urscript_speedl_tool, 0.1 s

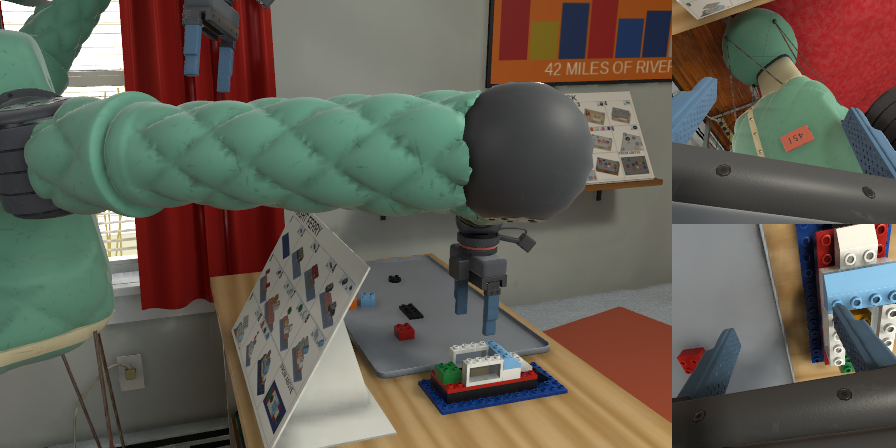R 233 438 966, 0 100 0, 32 0 -95, 81. L -205 25 994, -9 97 -24, -21 -26 -94, 110. Base. Camera 1336, 0 27 96, 100 2 0

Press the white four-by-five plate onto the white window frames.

speedl(in_tool([-0.024, -0.253, 0.001, -0.02, -0.01, -0.19]), a=5) # right
rq_move(66) # right
speedl(in_tool([-0.003, -0.002, 0.000, 0.00, 0.00, 0.00]), a=5) # left
rq_move(0) # left
set_base([0.000, 0.000, 0.00])
